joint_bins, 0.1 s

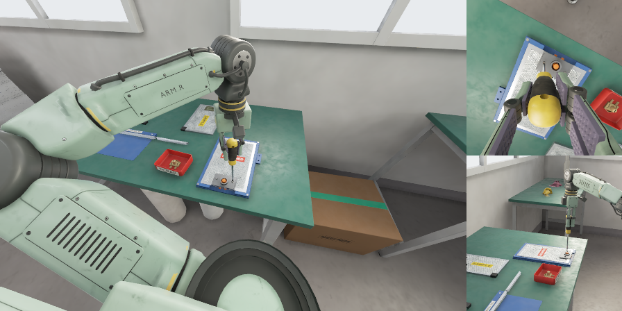R joints -85 112 64 122 -122 -98 -69, 560 98 194, 0 0 -100, -42 91 0, 31. Torso joints 561. Base. Head 13 47. Camera 234 18 530, 67 16 -73, 23 -97 0

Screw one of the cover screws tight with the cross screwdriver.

128 125 127 129 129 126 83 46 129 128 128 128 128 128
